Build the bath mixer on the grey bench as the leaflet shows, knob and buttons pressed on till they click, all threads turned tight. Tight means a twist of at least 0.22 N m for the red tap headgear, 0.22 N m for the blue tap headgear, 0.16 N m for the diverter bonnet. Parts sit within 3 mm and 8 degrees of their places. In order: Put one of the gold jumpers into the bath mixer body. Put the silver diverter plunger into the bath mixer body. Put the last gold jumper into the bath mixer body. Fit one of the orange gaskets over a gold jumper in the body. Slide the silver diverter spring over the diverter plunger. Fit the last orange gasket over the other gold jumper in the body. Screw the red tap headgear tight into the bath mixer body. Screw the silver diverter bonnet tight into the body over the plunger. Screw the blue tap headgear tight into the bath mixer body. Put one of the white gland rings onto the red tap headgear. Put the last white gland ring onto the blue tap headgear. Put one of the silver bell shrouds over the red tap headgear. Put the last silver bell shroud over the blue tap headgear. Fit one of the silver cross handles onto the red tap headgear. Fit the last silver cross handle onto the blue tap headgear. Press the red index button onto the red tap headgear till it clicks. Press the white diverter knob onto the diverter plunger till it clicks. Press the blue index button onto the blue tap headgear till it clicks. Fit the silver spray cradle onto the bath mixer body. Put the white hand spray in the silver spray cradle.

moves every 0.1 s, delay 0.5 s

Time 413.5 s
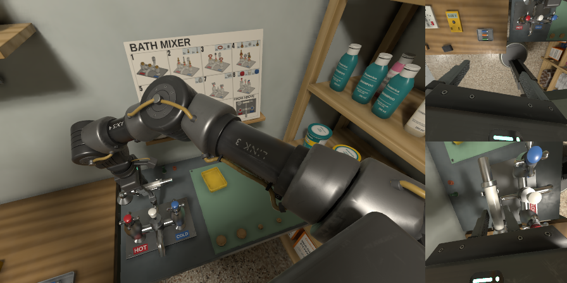C543 R440647345517598513532507406036e482550324 L398559274500600500600500508110e375483215 E473543

R527462486498500503500e533462525
R534466486497500504500e540460525
R539469486496500504500e543461522
R541470485495501504500e546467521
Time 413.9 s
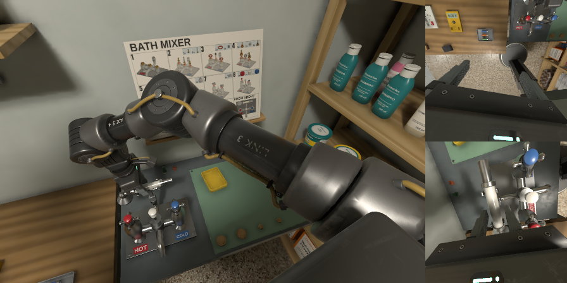C543 R442640343516598513532508406036e485544327 L398559274500600500600500508110e375483215 E473543

R541470485495501504500
R540470485495500504500
R540471485496500504500
R539471486496500504500
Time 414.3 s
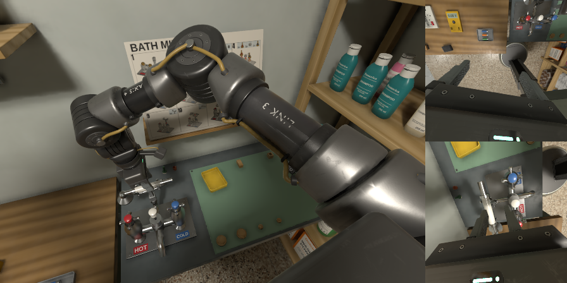C543 R453627338511599511532507406036e501528337 L398559274500600500600500508110e375483215 E473543

R534475488496500503500
R525481490497500502500
R515489494498500501500
hold
